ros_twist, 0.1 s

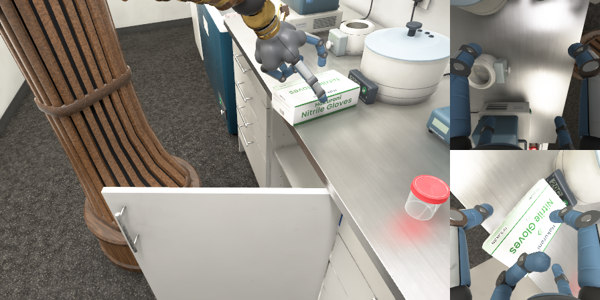R 725 137 1008, 30 44 -85, 82 -57 0, 168, tips 0 -87 179, 72 0 179, 0 100 179, 26 0 114. L 652 469 1151, 0 0 -100, 0 -100 0, 195, tips 0 110 179, 110 0 179, 0 -110 179, -110 0 179. Camera 994 -586 1422, -46 60 -65, 83 55 -8

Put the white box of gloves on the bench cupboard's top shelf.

right_twist: {linear: {x: 0.048, y: 0.030, z: -0.162}, angular: {x: 0.00, y: 0.00, z: 0.00}}
right_gripper: {position: 0.167}
right_thumb: {thumb_x: 0.000, thumb_y: 0.000, thumb_z: 0.000}
right_index: {index_x: 0.000, index_y: 0.000, index_z: 0.000}
right_middle: {middle_x: 0.000, middle_y: 0.000, middle_z: 0.000}
right_ring: {ring_x: 0.000, ring_y: 0.000, ring_z: 0.000}
left_twist: {linear: {x: 0.007, y: -0.002, z: -0.003}, angular: {x: 0.00, y: 0.00, z: 0.00}}
left_gripper: {position: 0.195}
left_thumb: {thumb_x: 0.000, thumb_y: 0.000, thumb_z: 0.000}
left_index: {index_x: 0.000, index_y: 0.000, index_z: 0.000}
left_middle: {middle_x: 0.000, middle_y: 0.000, middle_z: 0.000}
left_ring: {ring_x: 0.000, ring_y: 0.000, ring_z: 0.000}
